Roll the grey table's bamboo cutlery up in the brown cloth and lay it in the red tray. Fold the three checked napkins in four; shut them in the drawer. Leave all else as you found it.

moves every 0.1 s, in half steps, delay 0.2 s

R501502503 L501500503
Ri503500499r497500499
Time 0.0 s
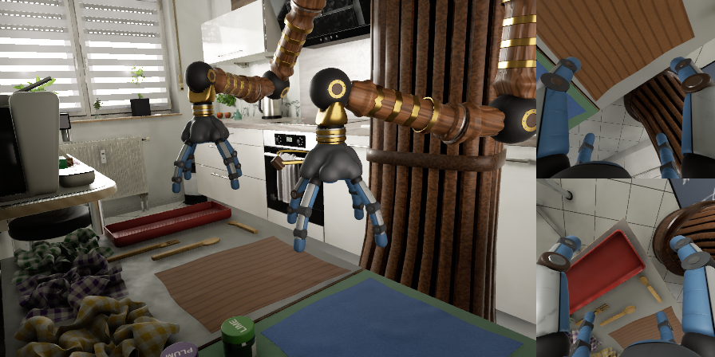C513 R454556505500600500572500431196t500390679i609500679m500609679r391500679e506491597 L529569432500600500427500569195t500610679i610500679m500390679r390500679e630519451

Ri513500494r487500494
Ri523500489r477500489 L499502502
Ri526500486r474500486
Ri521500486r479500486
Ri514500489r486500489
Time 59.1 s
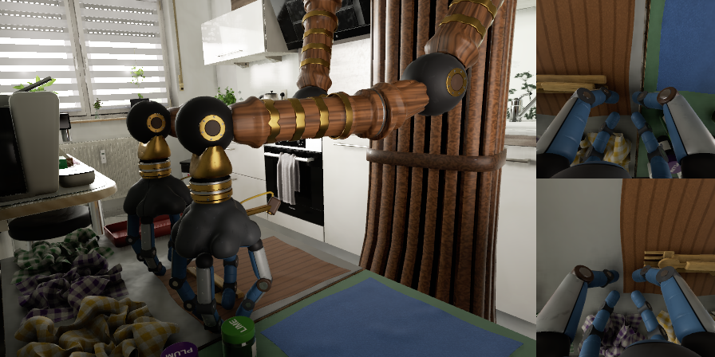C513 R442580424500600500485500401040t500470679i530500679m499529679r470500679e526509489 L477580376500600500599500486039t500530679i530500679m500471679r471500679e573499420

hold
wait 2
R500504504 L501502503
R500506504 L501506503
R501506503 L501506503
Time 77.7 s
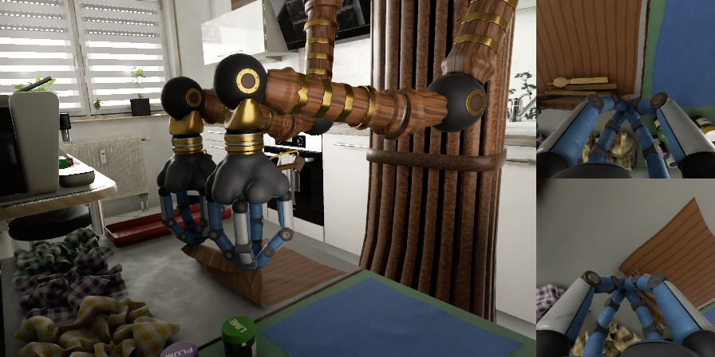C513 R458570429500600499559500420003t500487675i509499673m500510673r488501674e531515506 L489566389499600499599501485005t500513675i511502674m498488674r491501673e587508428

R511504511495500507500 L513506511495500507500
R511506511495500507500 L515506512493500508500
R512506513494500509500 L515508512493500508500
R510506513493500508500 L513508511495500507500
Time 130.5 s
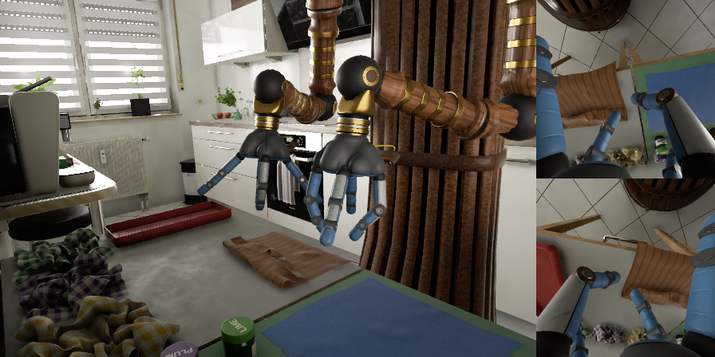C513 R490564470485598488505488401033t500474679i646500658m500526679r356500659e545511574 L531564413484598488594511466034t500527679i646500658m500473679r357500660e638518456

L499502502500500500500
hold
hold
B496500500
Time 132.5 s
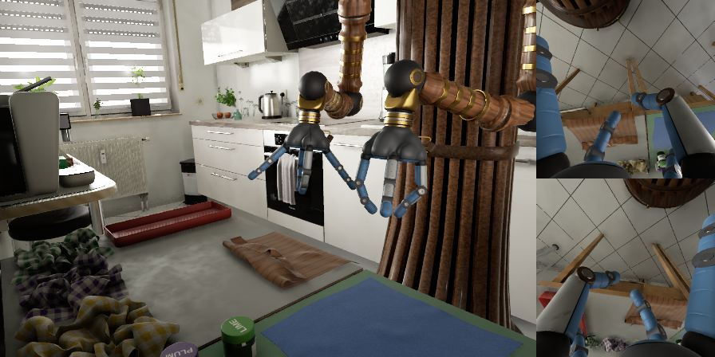C513 R519564502484598488504488401033t500474679i646500658m500526679r356500659e576510607 L561564444484598488594511467034t500527679i646500658m500473679r357500660e669518488

hold
hold
hold
hold
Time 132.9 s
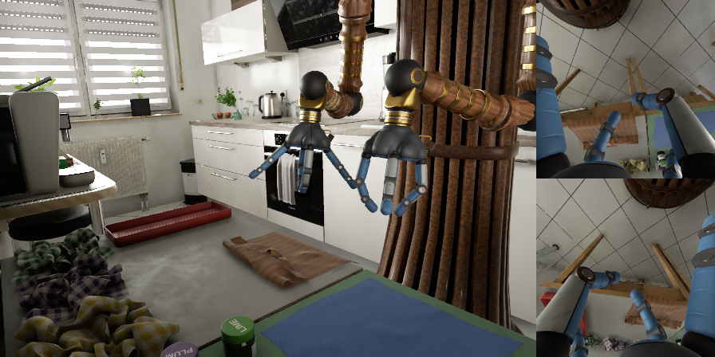C513 R520564503484598488504488401033t500474679i646500658m500526679r356500659e576510607 L561564445484598488594511467034t500527679i646500658m500473679r357500660e669518489

Rt500494503i498500502m500506502r500500499
Rt500474507i489500509m500527507r509500507
Rt500452508i477500516m500554506r517500512
Rt500438500i470500517m500560501r522500513
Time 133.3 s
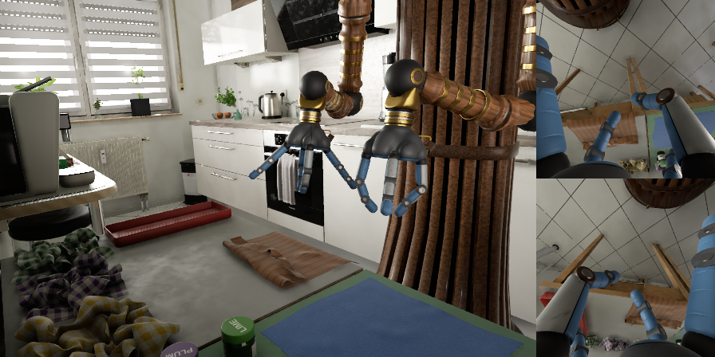C513 R520564503484598488504488401051t500464682i643500660m500535682r361500663e576510607 L561564445484598488594511467034t500527679i646500658m500473679r357500660e669518489

Rt500451496i475500512m500557493r522500510
Rt500466492r513500504
hold
Rt500491497
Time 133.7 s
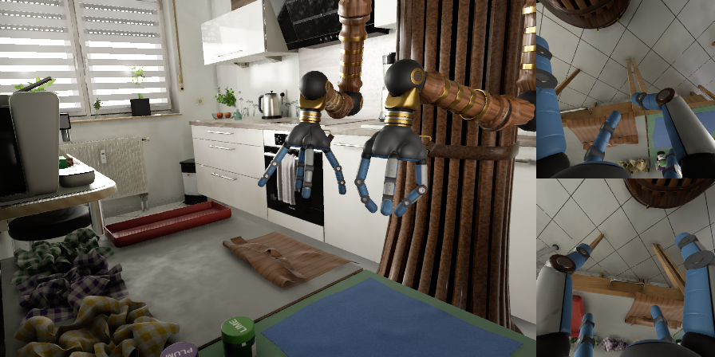C513 R520564503484598488504488401186t500398682i612500678m500603681r390500680e576510607 L561564445484598488594511467034t500527679i646500658m500473679r357500660e669518489

hold
hold
Rt500501500
Rt500501500 Lt500505502i498500502m500495502r498500498
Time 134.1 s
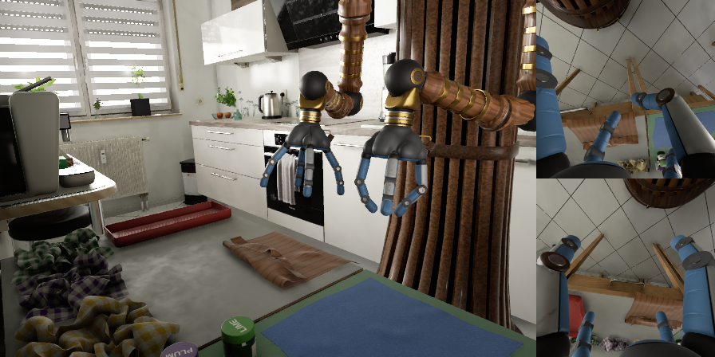C513 R520564503484598488504488401196t500389679i611500678m500609679r390500679e576510607 L561564445484598488594511467034t500527679i646500658m500473679r357500660e669518489

Lt500525507i489500509m500473507r507500506
Lt500549508i478500515m500446506r521500513
Lt500567500i470500517m500439501r528500516
Lt500552495i475500513m500443493r521500511
Lt500532492r514500505
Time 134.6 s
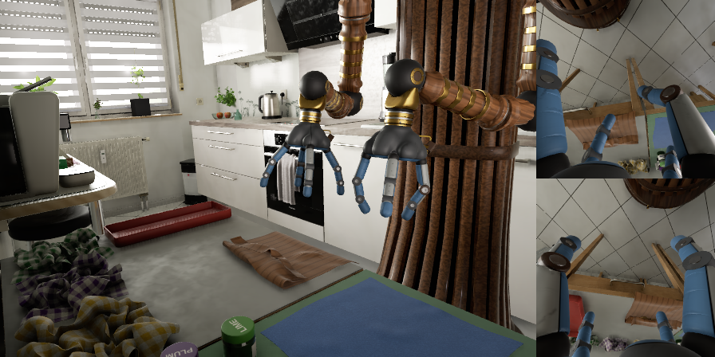C513 R520564503484598488504488401196t500390679i610500678m500609679r390500679e576510607 L561564445484598488594511467086t500553686i635500666m500448686r365500667e669518489

Lt500514495r507500503
Lr504500501
Li499500500
Ri498500501r501500500 Lr501500500
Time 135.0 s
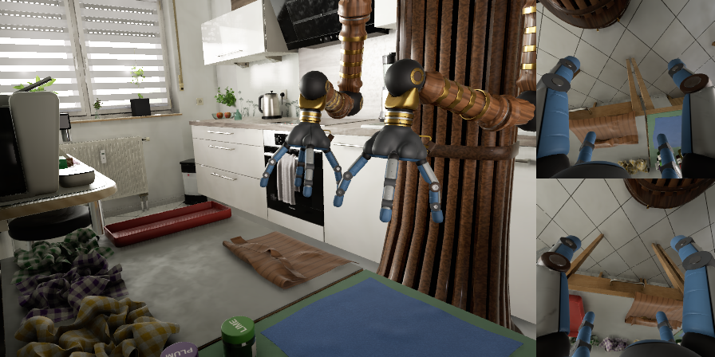C513 R520564503484598488504488401196t500390679i610500678m500609679r390500679e576510607 L561564445484598488594511467195t500609679i611500679m500392680r389500679e669518489

R501502503t500506500i493500501m500494500r506500500 Lt500488500i493500500m500505500r506500500
R502504501497500501500t500512500i487500500m500489500r512500500 L501502503499500502500t500487500i488500500m500511500r511500500
R504506500497502503500t500511500i489500500m500489500r511500500 L501504503499498504500t500489500m500511500r512500500
R504508500497502503500t500508499i490500499m500490499r511500499 L501506503497498503500t500494499i490500499m500510499r511500499
